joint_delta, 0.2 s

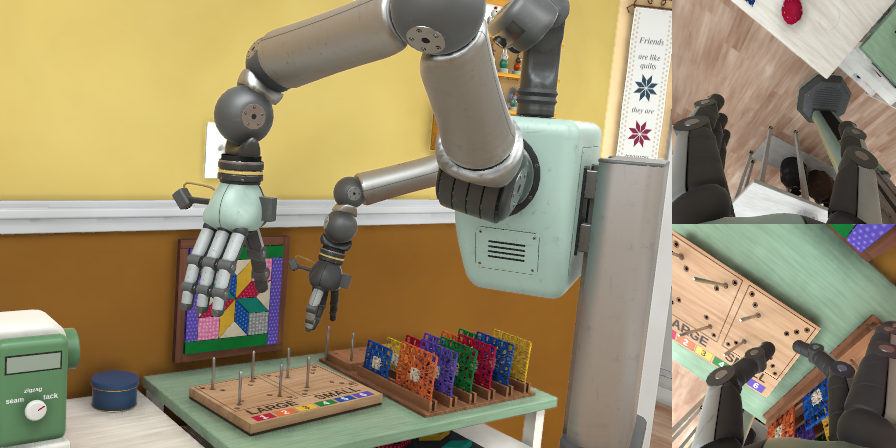R joints 86 54 -104 95 -60 -2 -150, 563 -290 141, 15 16 -98, 19 -97 -13, 20, tips 0 -20 145, 23 100 131, 0 18 147, -23 102 129. L joints 12 124 -8 130 -71 29 -141, 341 445 383, 0 0 -100, 0 -100 0, 126, tips 0 76 145, 23 -74 147, 0 -74 147, -23 -74 147. Torso joints 829. Base. Camera -209 1370 635, 40 -91 -14, -91 -41 8

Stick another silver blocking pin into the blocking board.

R507548489531479455515501t500499500i500503497m500500500r500500500 L498498499501502496501500 T502 B500500500
